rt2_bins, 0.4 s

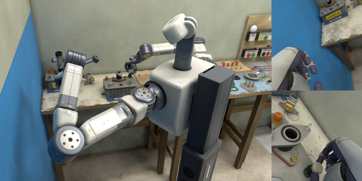R 580 -219 107, 3 3 -100, 100 -1 3, 9, tips 18 30 106, 18 63 108, 7 45 62, -10 43 55, -22 42 51. L 376 353 293, 0 0 -100, -100 9 0, 7, tips 18 -31 107, 18 -63 108, 6 -43 74, -10 -40 66, -21 -39 60. Base. Camera -475 832 879, 59 -62 -52, -71 -70 3

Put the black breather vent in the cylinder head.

0 128 128 121 128 128 128 255 128 128 128 128 128 128 128 128 128 128 128 128 128 128 128 128 128 128 128 128 128 236 128 128 128 128 128 128 128 128 128 128 128 128 128 128 128 128 128 128
